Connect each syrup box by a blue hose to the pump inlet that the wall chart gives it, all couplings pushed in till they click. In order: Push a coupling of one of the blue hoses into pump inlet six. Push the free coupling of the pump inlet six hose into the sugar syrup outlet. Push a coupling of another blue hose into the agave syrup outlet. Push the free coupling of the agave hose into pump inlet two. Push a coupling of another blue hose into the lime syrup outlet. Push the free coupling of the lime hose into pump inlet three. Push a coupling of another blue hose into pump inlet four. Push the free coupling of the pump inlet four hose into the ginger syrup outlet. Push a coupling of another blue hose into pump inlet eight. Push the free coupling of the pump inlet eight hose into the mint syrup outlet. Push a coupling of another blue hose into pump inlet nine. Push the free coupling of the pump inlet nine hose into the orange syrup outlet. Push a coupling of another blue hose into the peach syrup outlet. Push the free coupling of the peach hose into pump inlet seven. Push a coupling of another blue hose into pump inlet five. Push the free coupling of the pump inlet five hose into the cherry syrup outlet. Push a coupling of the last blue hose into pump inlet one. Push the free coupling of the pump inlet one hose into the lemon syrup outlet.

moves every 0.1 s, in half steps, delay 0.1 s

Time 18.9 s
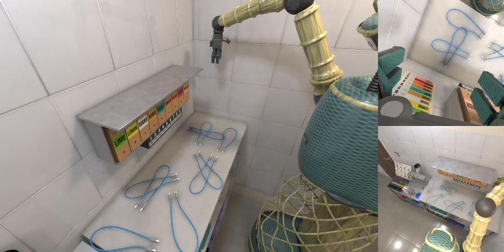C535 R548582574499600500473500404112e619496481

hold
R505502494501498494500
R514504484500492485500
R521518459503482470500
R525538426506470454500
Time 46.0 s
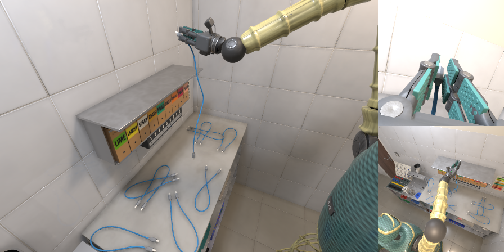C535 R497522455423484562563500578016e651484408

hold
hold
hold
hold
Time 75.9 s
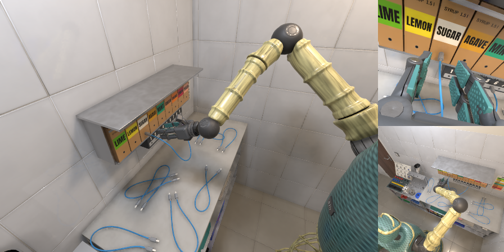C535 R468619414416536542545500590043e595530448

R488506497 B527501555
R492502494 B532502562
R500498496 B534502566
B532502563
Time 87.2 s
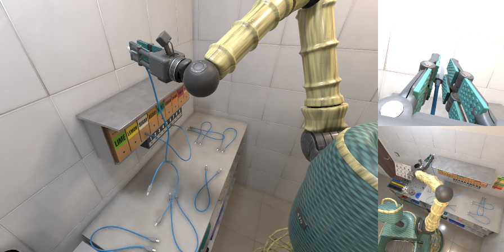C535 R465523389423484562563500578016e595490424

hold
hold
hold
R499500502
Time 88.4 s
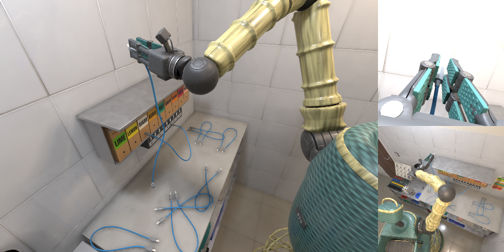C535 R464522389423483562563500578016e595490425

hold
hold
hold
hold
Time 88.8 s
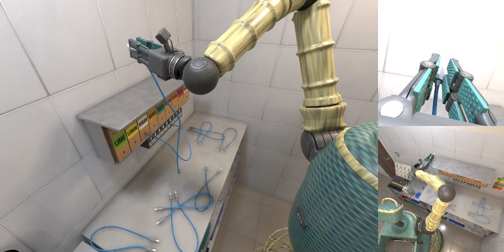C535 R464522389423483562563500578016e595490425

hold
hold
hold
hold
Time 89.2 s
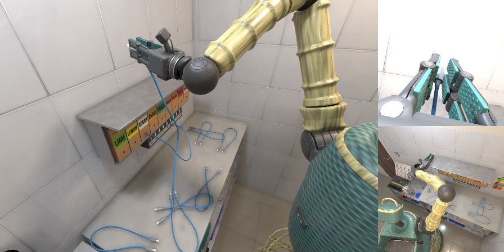C535 R464522389423483562563500578016e595490425

hold
hold
hold
hold
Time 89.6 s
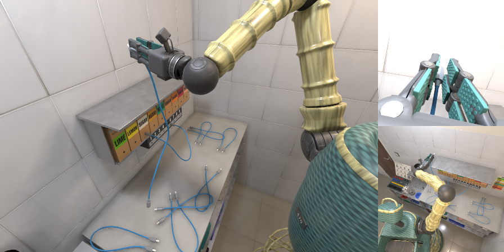C535 R464522389423483562563500578016e595490425

hold
hold
hold
hold
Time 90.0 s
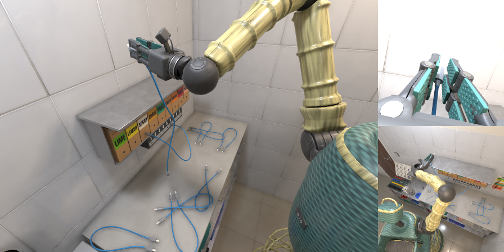C535 R464522389423483562563500578016e595490425

hold
hold
hold
hold
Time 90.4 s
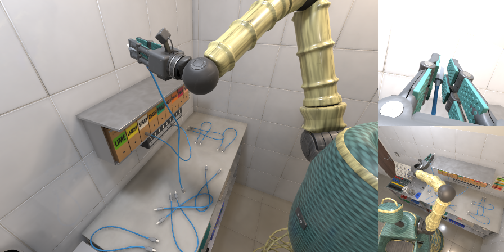C535 R464522389423483562563500578016e595490425

hold
hold
hold
hold
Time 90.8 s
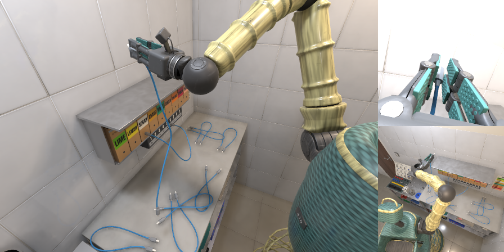C535 R464522389423483562563500578016e595490425

hold
hold
hold
hold
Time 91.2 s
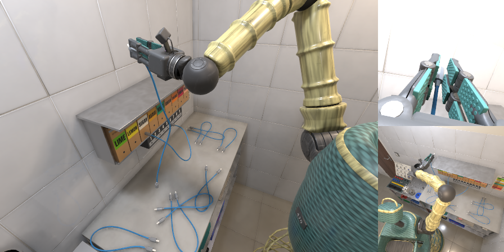C535 R464522389423483562563500578016e595490425

hold
hold
hold
hold
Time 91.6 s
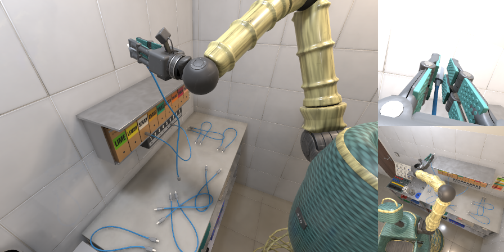C535 R464522389423483562563500578016e595490425

hold
hold
hold
hold
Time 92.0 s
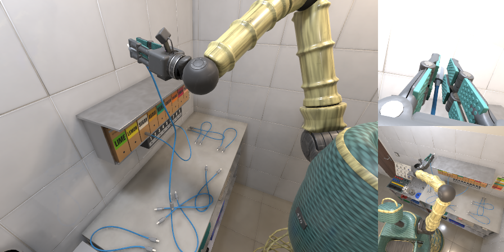C535 R464522389423483562563500578016e595490425

hold
hold
hold
hold
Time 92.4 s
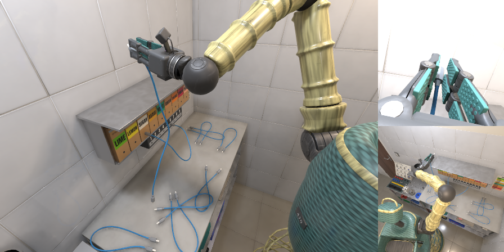C535 R464522389423483562563500578016e595490425

hold
hold
hold
hold
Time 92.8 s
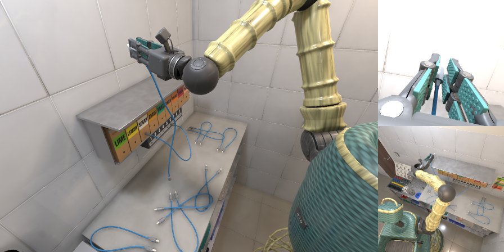C535 R464522389423483562563500578016e595490425

hold
hold
hold
hold
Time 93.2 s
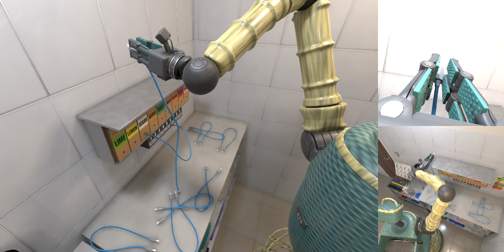C535 R464522389423483562563500578016e595490425

hold
hold
hold
hold
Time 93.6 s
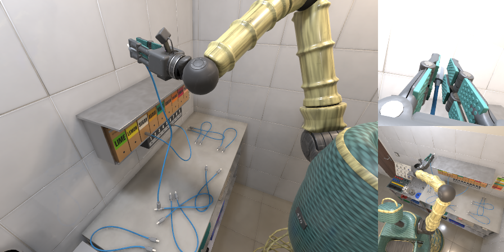C535 R464522389423483562563500578016e595490425

hold
hold
hold
hold
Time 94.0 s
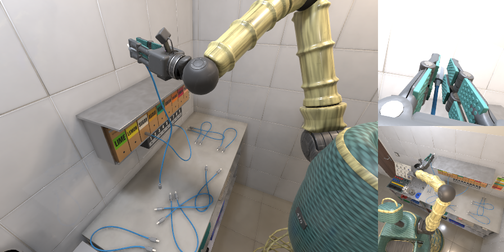C535 R464522389423483562563500578016e595490425

hold
hold
hold
hold
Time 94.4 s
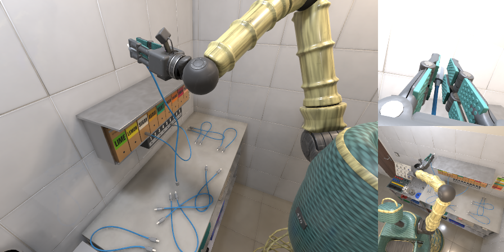C535 R464522389423483562563500578016e595490425

hold
hold
hold
hold
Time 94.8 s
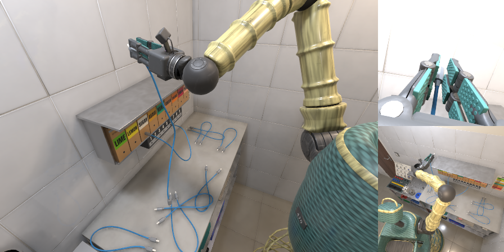C535 R464522389423483562563500578016e595490425

hold
hold
hold
hold
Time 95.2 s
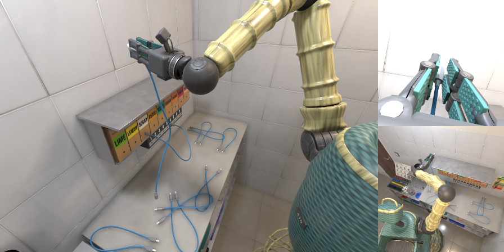C535 R464522389423483562563500578016e595490425

hold
hold
hold
hold
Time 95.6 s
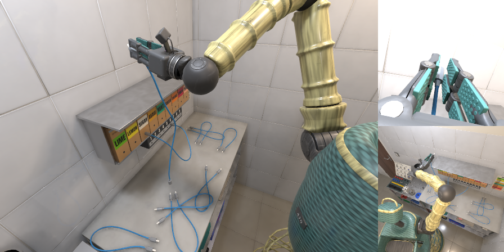C535 R464522389423483562563500578016e595490425

hold
hold
hold
hold
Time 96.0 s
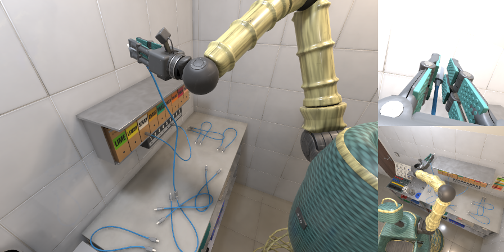C535 R464522389423483562563500578016e595490425

hold
hold
hold
hold
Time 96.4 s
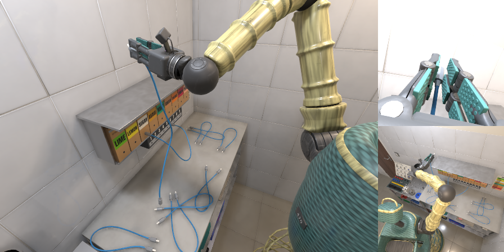C535 R464522389423483562563500578016e595490425

hold
hold
hold
hold
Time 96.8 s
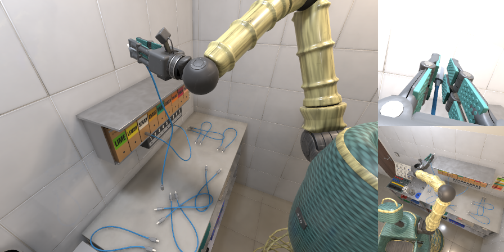C535 R464522389423483562563500578016e595490425

hold
hold
hold
hold
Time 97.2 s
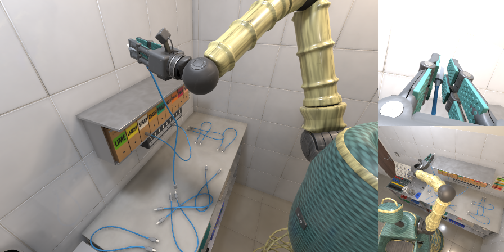C535 R464522389423483562563500578016e595490425

hold
hold
hold
hold
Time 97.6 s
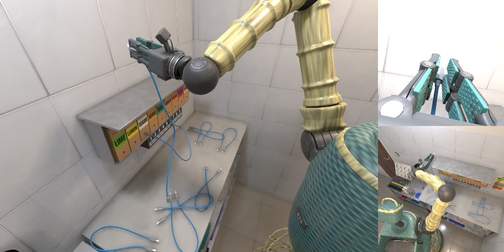C535 R464522389423483562563500578016e595490425

hold
hold
hold
hold
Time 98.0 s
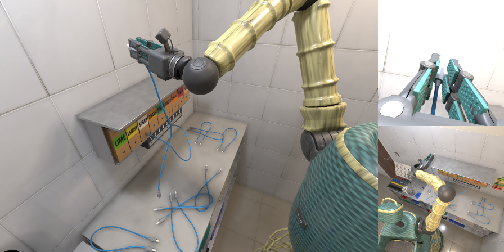C535 R464522389423483562563500578016e595490425

hold
hold
hold
hold
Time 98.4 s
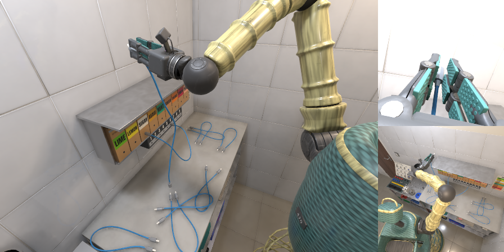C535 R464522389423483562563500578016e595490425

hold
hold
hold
hold
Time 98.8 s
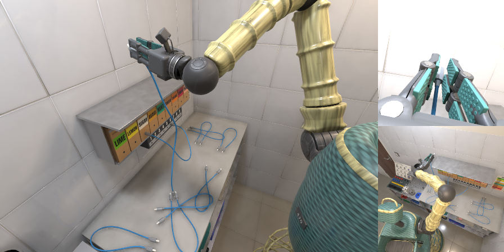C535 R464522389423483562563500578016e595490425

hold
hold
hold
hold
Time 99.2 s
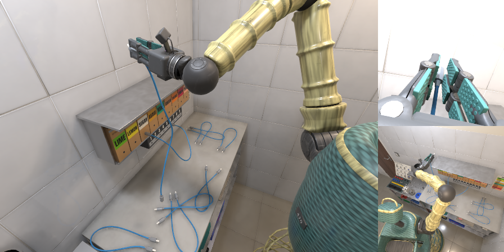C535 R464522389423483562563500578016e595490425

hold
hold
hold
hold
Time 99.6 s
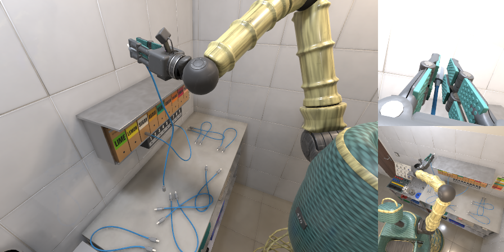C535 R464522389423483562563500578016e595490425

hold
hold
hold
hold
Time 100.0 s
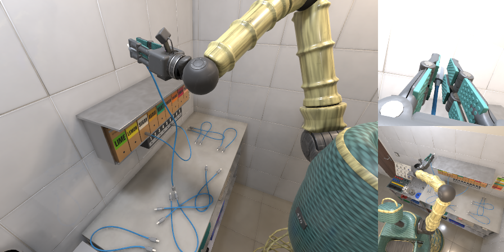C535 R464522389423483562563500578016e595490425

hold
hold
hold
hold
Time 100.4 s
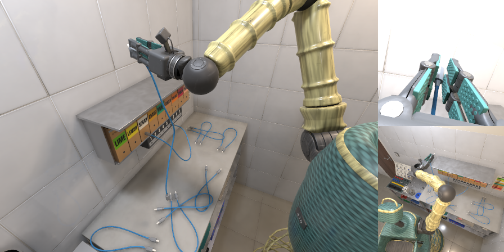C535 R464522389423483562563500578016e595490425

hold
hold
hold
hold
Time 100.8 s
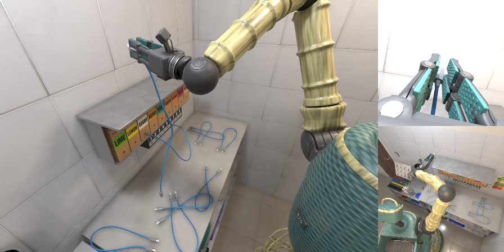C535 R464522389423483562563500578016e595490425

hold
hold
hold
hold
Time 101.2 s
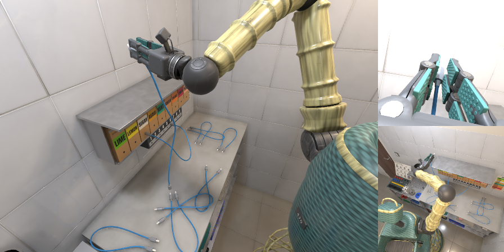C535 R464522389423483562563500578016e595490425

hold
hold
hold
hold
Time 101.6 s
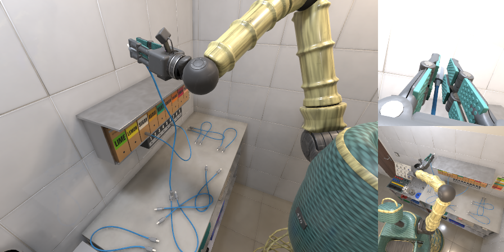C535 R464522389423483562563500578016e595490425

hold
hold
hold
hold
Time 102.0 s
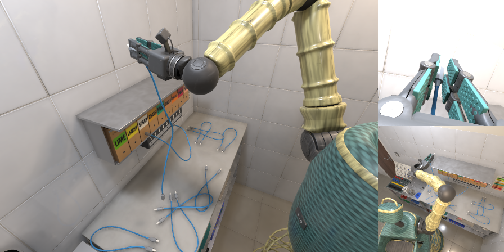C535 R464522389423483562563500578016e595490425

hold
hold
hold
hold
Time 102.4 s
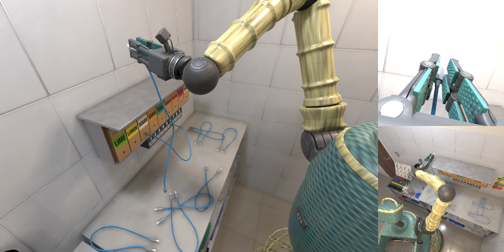C535 R464522389423483562563500578016e595490425

hold
hold
hold
hold
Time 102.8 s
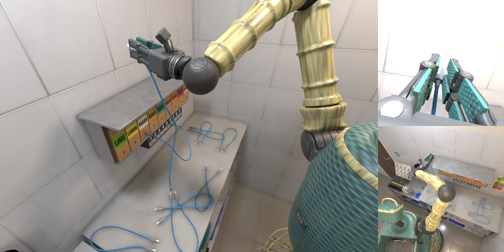C535 R464522389423483562563500578016e595490425

hold
hold
hold
hold
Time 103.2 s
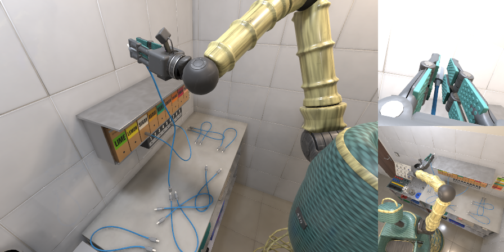C535 R464522389423483562563500578016e595490425

hold
hold
hold
hold
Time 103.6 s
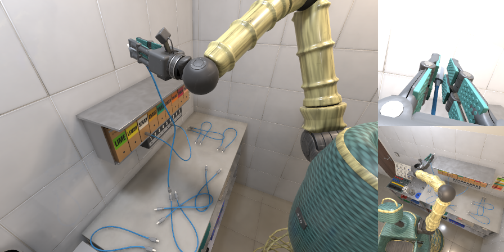C535 R464522389423483562563500578016e595490425

hold
hold
hold
hold
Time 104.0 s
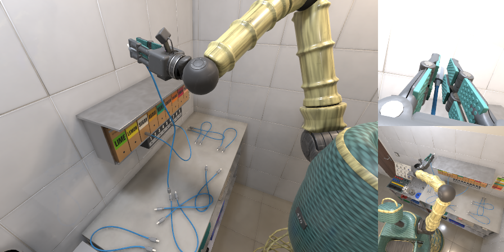C535 R464522389423483562563500578016e595490425

hold
hold
hold
hold
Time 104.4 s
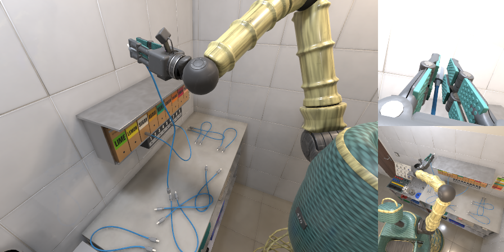C535 R464522389423483562563500578016e595490425

hold
hold
hold
hold
